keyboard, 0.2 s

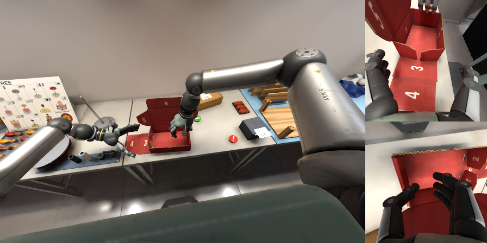R -15 556 362, -20 98 -1, -98 -20 -9, 29, tips 0 -24 145, 23 23 147, 0 23 147, -23 23 146. L -250 579 325, 87 49 9, 13 -5 -99, 126, tips 0 87 138, 23 -87 139, 0 -86 139, -23 -86 139. Base. Head -9 52. Camera 662, 0 79 62, 100 0 0

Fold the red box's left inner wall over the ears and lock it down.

R> a16 f32 s1 i1 l8 L> d1 r10 s15 q3 x1 thumb 0 -3 2 index 0 5 3 middle 0 3 3 ring 0 4 2
